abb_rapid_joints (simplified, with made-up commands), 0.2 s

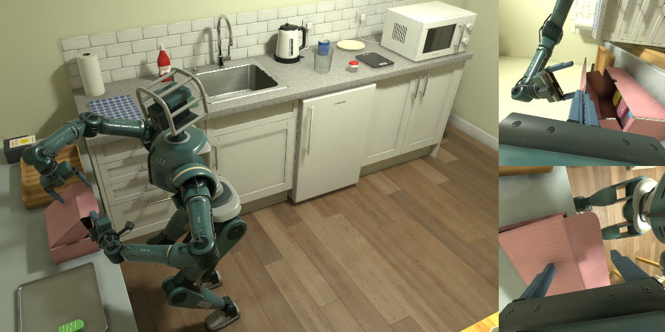R joints 115 -2 -101 50 -43 111 -33, 449 20 1004, -40 1 -92, -92 2 40, 101. L joints 94 79 -103 118 8 43 -21, 407 157 980, 17 -98 3, 12 -1 -99, 2. Torso joints 244. Base. Camera 389 1397 2000, -35 -73 -59, -90 44 0
T_ROB_R: MoveAbsJ [115.2,-1.6,-101.2,50.1,-43.5,111.1,-32.8], v10, fine, tool0;
T_ROB_R: g_MoveTo 100.9;
T_ROB_L: MoveAbsJ [94.1,79.4,-103.3,117.6,8.4,42.8,-21.4], v10, fine, tool0;
T_ROB_L: g_MoveTo 1.8;
Set_torso [243.8];
Set_base [0.0,0.0,0.0];

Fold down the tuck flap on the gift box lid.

T_ROB_R: MoveAbsJ [114.6,-1.1,-101.3,51.3,-43.8,110.1,-32.5], v40, fine, tool0;
T_ROB_L: MoveAbsJ [95.3,79.7,-103.7,117.9,7.0,42.7,-15.5], v30, fine, tool0;
T_ROB_L: g_MoveTo 41.8;
